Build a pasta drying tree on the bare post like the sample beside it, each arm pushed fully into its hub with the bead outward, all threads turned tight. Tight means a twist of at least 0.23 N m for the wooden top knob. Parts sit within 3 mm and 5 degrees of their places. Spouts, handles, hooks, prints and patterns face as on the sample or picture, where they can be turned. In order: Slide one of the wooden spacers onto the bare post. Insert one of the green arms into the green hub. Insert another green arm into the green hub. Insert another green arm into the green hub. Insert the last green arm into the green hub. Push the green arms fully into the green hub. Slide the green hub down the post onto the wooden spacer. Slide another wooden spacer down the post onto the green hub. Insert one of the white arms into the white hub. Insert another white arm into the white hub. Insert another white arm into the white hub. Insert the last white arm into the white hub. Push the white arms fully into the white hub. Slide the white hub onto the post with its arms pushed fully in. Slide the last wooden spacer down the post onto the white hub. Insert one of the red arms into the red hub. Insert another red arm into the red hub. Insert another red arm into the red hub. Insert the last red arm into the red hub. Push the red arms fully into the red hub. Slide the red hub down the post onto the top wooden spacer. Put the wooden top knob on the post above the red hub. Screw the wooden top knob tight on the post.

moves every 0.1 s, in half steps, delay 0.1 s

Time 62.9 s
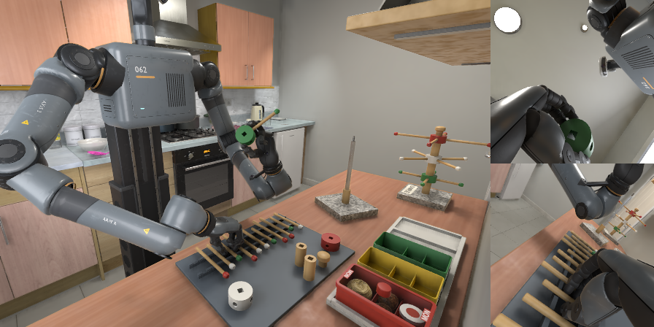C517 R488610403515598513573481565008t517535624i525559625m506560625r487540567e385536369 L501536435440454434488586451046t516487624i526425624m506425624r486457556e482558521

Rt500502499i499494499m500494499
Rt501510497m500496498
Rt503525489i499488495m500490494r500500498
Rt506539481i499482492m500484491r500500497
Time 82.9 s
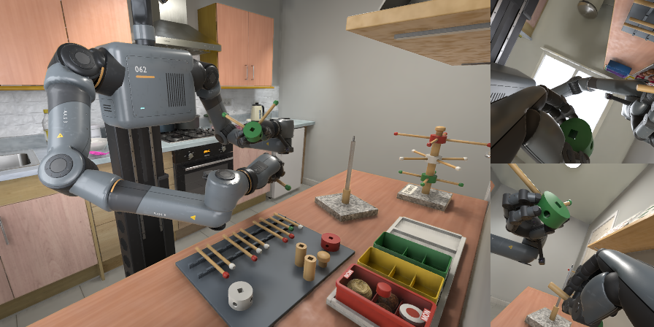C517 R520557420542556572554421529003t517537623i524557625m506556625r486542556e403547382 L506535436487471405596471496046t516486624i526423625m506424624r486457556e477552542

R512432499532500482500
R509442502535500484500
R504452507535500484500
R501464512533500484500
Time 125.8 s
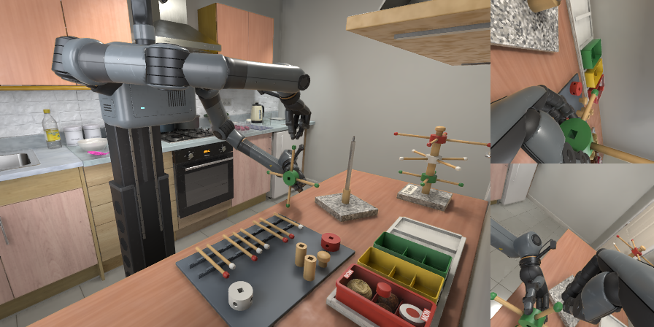C517 R543541469500600500572500570000t515539624i524550625m506550624r487541563e458490396 L544583471455474414448430549046t517486623i526424625m506424624r486457556e473549550

Ri500502500 Li500520495m499521492
Ri500502500 Lt505458487i500520495m499521492
Ri500502500 Li500520495m499521492
Ri500502500 Li500520496m499521493
Ri500502500 Li500520496m499521493
Ri500502500 Li500520495m499521492
Ri500502500 Li500520495m499521492
Ri500502500 Li500520495m499521492
Ri500502500 Li500520495m499521492
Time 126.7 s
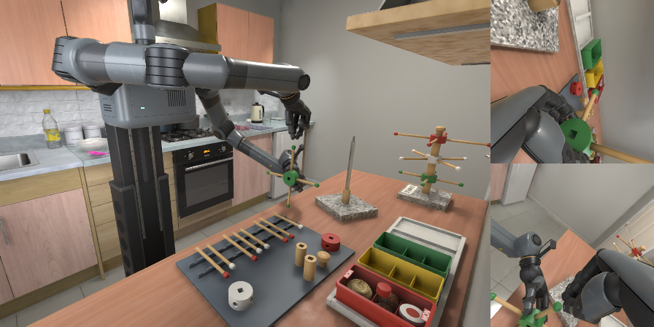C517 R543541469500600500572500570000t515539624i524550625m506550624r487541563e458490396 L544583471455474414448430549046t516486623i526424625m506424624r486457556e473549550

Ri500502500 Li500520495m499521492
Ri500502500 Li500520495m499521492
Ri500502500 Li500520496m499521493
Ri500502500 Li500520496m499521493
Ri500502500 Li500520495m499521492
Ri500502500 Li500520495m499521492
Ri500502500 Li500520495m499521492
Ri500502500 Li500520495m499521492
Ri500502500 Li500520495m499521492
Ri500502500 Li500520495m499521492
Ri500502500 Li500520495m499521493
Ri500502500 Lt506458487i500520496m499521493
Ri500502500 Li500520495m499521492
Ri500502500 Li500520495m499521492
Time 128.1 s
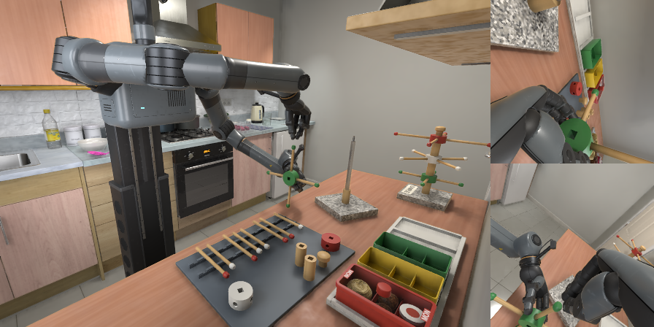C517 R543541469500600500572500570000t515539624i524550625m506550624r487541563e458490396 L544583471455474414448430549046t517486623i526424625m506424624r486457556e473549550

Ri500502500 Li500520495m499521493
Ri500502500 Li500520495m499521493
Ri500502500 Lt504458487i500520495m499521493
Ri500502500 Li500520495m499521493
Ri500502500 Li500520496m499521493
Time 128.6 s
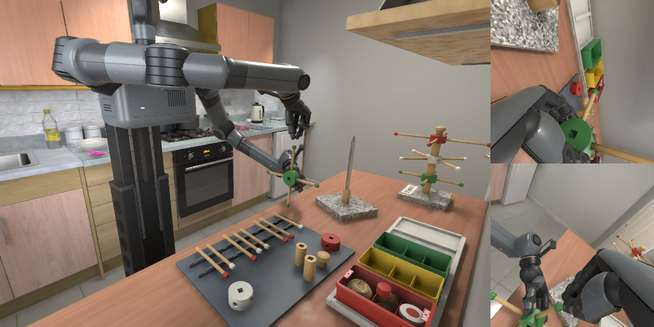C517 R543541469500600500572500570000t515539624i524550625m506550624r487541563e458490396 L544583471455474414448430549046t517486623i526424625m506424624r486457556e473549550

Ri500502500 Li500520496m499521493
Ri500502500 Li500520495m499521492
Ri500502500 Li500520495m499521492
Ri500502500 Li500520495m499521492
Ri500502500 Li500520495m499521492
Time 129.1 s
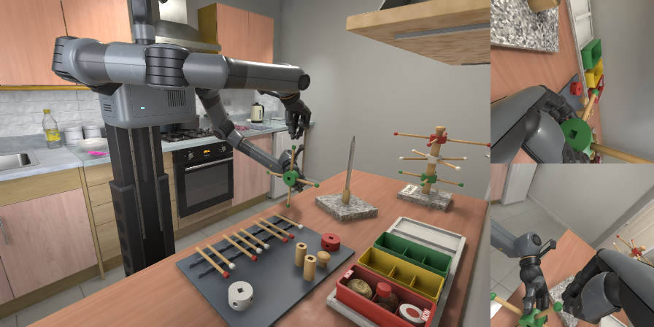C517 R543541469500600500572500570000t515539624i524550625m506550624r487541563e458490396 L544583471455474414448430549046t517486623i526424625m506424624r486457556e473549550

Ri500502500 Li500520495m499521493
Ri500502500 Li500520495m499521493
Ri500502500 Li500520496m499521493
Ri500502500 Li500520496m499521493
Ri500502500 Li500520495m499521492
Ri500502500 Li500520495m499521492
Ri500502500 Li500520495m499521492
Ri500502500 Li500520495m499521492
Ri500502500 Li500520495m499521493
Ri500502500 Li500520495m499521493
R498504501i500502500 Li500520496m499521493
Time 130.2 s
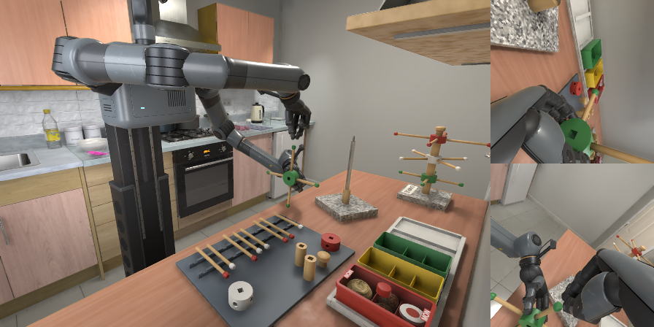C517 R543541469500600500572500570000t515539624i524550625m506550624r487541563e458490396 L544583471455474414448430549046t517486623i526424625m506424624r486457556e473549550

R496510501i500502500 L498504501499500498500i500520496m499521493
R494512502i500502500 L496506501i500520495m499521492
R496510501i500502500 L496508501499500496500i500520495m499521492
R496510501i500502500 L496508501499500496500i500520495m499521492
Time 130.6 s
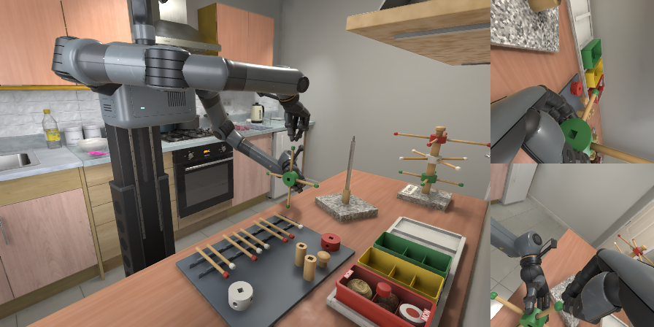C517 R542543469500600500572500570000t515539624i524550625m506550624r487541563e458491396 L544584471455474415447430549046t517486623i526424625m506424624r486457556e473549550

R497510503i500502500 L496508501499500496500i500520495m499521492
R497510503i500502500 L498508501i500520495m499521493
R494512502i500502500e500514500 L498508501i500520495m499521493
R494512502i500502500 L500506500i500520496m499521493
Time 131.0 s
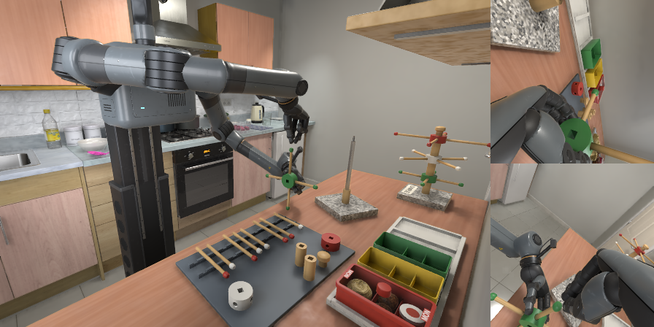C517 R542545470500600500572500570000t515539624i524550625m506550624r487541563e458492396 L543586471454474415446432549046t517486623i526424625m506424624r486457556e472550549

R496510501i500502500 L500506500i500520496m499521493
R496510501i500502500 L499506498i500520495m499521492
R496510501i500502500 L499506498i500520495m499521492
R498508501i500502500 L500504500i500520495m499521492
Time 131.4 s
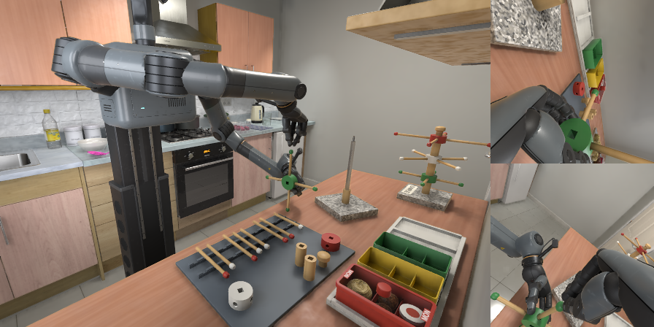C517 R541548470500600500572500570000t515539624i524550625m506550624r487541563e457494395 L543587471454474415446432549046t517486623i526424625m506424624r486457556e473550548

R498504501i500502500 L500506500i500520495m499521492
R498502501i500502500 L500506500i500520495m499521493
Ri500502500 L498506501i500520495m499521493
Ri500502500 L498506501i500520496m499521493
